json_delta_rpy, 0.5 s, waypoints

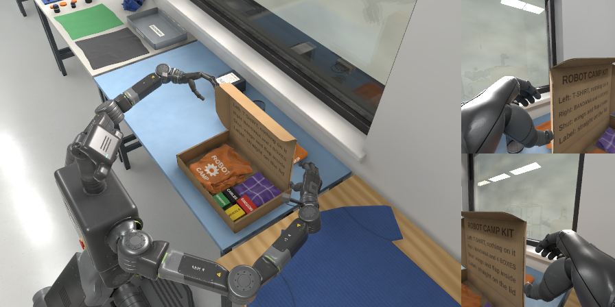R 653 -243 284, 22 79 -57, 77 22 60, 60, tips 15 9 124, 21 85 125, 4 84 125, -12 85 122, -27 87 110. L 646 340 284, 25 -78 -57, -78 20 -60, 60, tips 15 -9 125, 21 -84 125, 4 -84 125, -12 -85 122, -28 -87 109. Base. Camera -72 -850 1385, 39 55 -74, 82 -57 1

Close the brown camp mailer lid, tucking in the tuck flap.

{"right": {"position": {"x": 55.3, "y": 44.3, "z": 20.0}, "rotation": {"roll": -6.2, "pitch": -5.7, "yaw": 4.9}, "thumb": {"thumb_x": 0.1, "thumb_y": -0.1, "thumb_z": 0.0}, "index": {"index_x": 0.0, "index_y": 0.1, "index_z": 0.0}, "middle": {"middle_x": 0.0, "middle_y": -0.2, "middle_z": -0.2}, "ring": {"ring_x": 0.0, "ring_y": 0.2, "ring_z": 0.0}, "little": {"little_x": -0.1, "little_y": -0.2, "little_z": -0.4}}, "left": {"position": {"x": 57.9, "y": -42.8, "z": 22.0}, "rotation": {"roll": 6.4, "pitch": -5.3, "yaw": -5.5}, "thumb": {"thumb_x": 0.1, "thumb_y": 0.1, "thumb_z": 0.0}, "index": {"index_x": 0.0, "index_y": -0.2, "index_z": 0.0}, "middle": {"middle_x": 0.5, "middle_y": 0.8, "middle_z": 0.0}, "ring": {"ring_x": 0.0, "ring_y": -0.2, "ring_z": 0.0}}, "base": {"forward": 0.1, "left": 0.2, "turn_left": 0.0}}
